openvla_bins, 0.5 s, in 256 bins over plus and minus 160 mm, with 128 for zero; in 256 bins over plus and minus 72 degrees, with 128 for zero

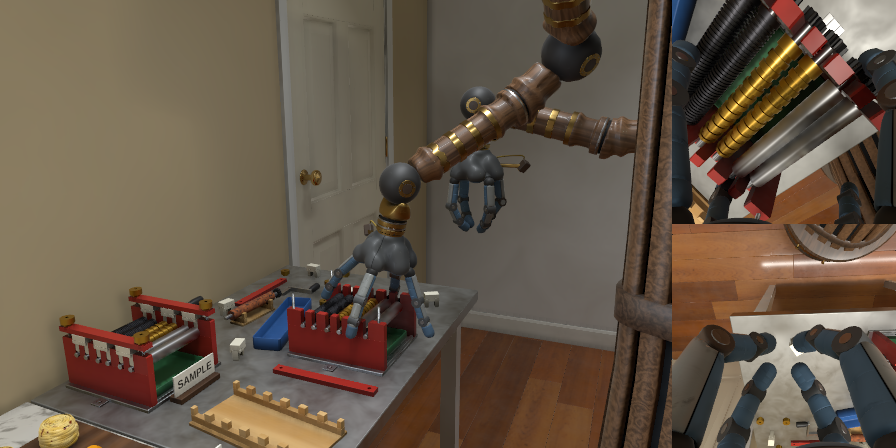R 339 -2 1375, 4 97 24, -96 10 -25, 31, tips 0 -25 178, 26 0 179, 0 26 178, -26 0 179. L 81 185 1202, -16 94 31, 47 -20 86, 194, tips 0 107 180, 116 0 177, 0 -107 180, -124 0 174. Base. Camera 1309, -3 -97 -23

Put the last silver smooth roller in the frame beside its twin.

128 128 128 128 128 128 41 128 128 128 128 128 128 128 128 128 128 128 128 129 132 129 128 128 128 236 128 145 125 128 128 128 128 103 125 131 128 130 128 128 128
